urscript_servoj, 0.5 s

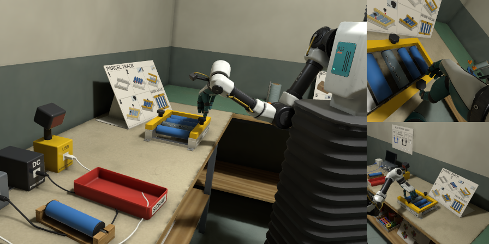R joints 21 -2 97 -43 -112 72, 435 -324 120, 0 0 -100, 1 -100 0, 48, tips 15 15 124, 21 78 125, 4 78 125, -12 79 122, -27 81 109. Torso joints 421. Base. Camera 835 902 479, -24 -92 -30, -97 22 10
servoj([0.3638, -0.0335, 1.7014, -0.7430, -1.9464, 1.2515])
rq_move(128)
set_thumb([0.015, 0.015, 0.124])
set_index([0.021, 0.078, 0.125])
set_middle([0.004, 0.078, 0.125])
set_ring([-0.012, 0.079, 0.122])
set_little([-0.027, 0.081, 0.109])
set_torso([0.421])
set_base([0.000, 0.000, 0.0000])

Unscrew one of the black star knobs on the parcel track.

servoj([0.3028, -0.0321, 1.7733, -0.6990, -1.8544, 1.1124])
rq_move(130)
set_thumb([0.015, 0.016, 0.124])
set_base([0.000, 0.000, 0.0006])
